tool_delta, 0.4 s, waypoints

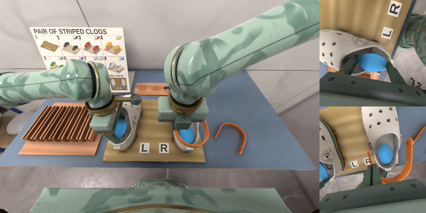R 51 313 142, -1 100 -1, 100 1 -1, 3. L -146 356 157, 0 100 -5, -1 -5 -100, 79. Base. Head 0 55. Camera 457, 0 82 57, 100 0 0

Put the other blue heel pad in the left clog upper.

R500500500500500500497 L501494510501500498499 B500500500
